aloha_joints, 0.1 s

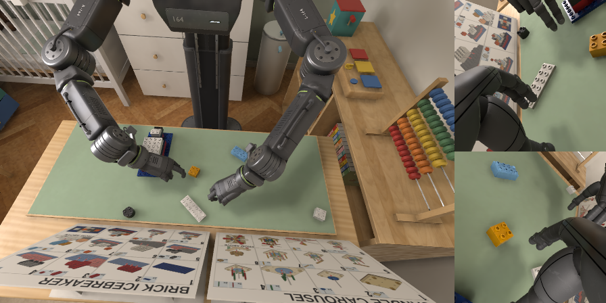R joints 61 29 -77 71 99 -58 -60, 531 -57 89, 0 0 -100, 1 100 0, 81, tips 13 -10 103, 20 88 105, 6 90 106, -9 34 55, -18 33 49. L joints 75 31 -100 63 118 -42 -55, 589 131 87, 0 0 -100, -33 94 0, 50, tips 12 -7 104, 20 -70 105, 6 -71 105, -9 -34 55, -18 -32 50. Torso joints 741. Base. Camera 803 132 700, -51 0 -86, -5 100 3
[1.302, 0.538, -1.752, 1.102, 2.053, -0.728, -0.963, 0.63, 0.012, -0.007, 0.104, 0.020, -0.070, 0.105, 0.006, -0.071, 0.105, -0.009, -0.034, 0.055, -0.018, -0.032, 0.050, 1.060, 0.503, -1.340, 1.244, 1.727, -1.017, -1.047, 1.00, 0.013, -0.010, 0.103, 0.020, 0.088, 0.105, 0.006, 0.090, 0.106, -0.009, 0.034, 0.055, -0.018, 0.033, 0.049, 0.741, 0.000, 0.000, 0.000]

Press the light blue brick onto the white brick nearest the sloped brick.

[1.302, 0.539, -1.752, 1.104, 2.052, -0.727, -0.962, 0.63, 0.012, -0.007, 0.104, 0.020, -0.071, 0.105, 0.006, -0.071, 0.105, -0.009, -0.034, 0.055, -0.018, -0.033, 0.050, 1.049, 0.483, -1.402, 1.411, 1.551, -0.886, -0.715, 1.00, 0.013, -0.010, 0.104, 0.020, 0.090, 0.105, 0.006, 0.089, 0.106, -0.009, 0.034, 0.055, -0.017, 0.033, 0.050, 0.741, 0.000, 0.000, 0.000]
